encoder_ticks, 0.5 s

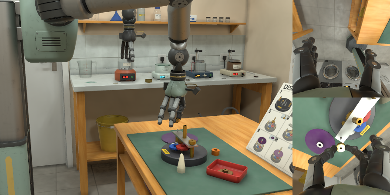R joints 99 28 -120 105 -63 2 -54, 491 -142 988, 0 0 -100, -78 -62 0, 17, tips 0 -19 144, 23 78 145, 0 16 146, -23 82 143. L joints -20 129 9 116 -59 26 -137, 440 429 1165, 0 0 -100, 0 -100 0, 126, tips 0 76 145, 23 -74 147, 0 -74 147, -23 -74 147. Torso joints 875. Base. Camera 59 -1200 1320, 28 94 -22, 96 -28 1
3179,2367,679,3243,1331,2066,1439,17,0,-19,144,23,78,145,0,16,146,-23,82,143,1817,3517,2145,3366,1382,2338,493,126,0,76,145,23,-74,147,0,-74,147,-23,-74,147,875,0,0,2048

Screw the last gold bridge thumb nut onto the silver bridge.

3170,2361,651,3218,1361,2064,1337,3,0,2,135,23,78,145,0,-16,129,-23,78,145,1815,3516,2145,3367,1383,2335,493,126,0,76,145,23,-74,147,0,-74,147,-23,-74,147,877,0,0,2048
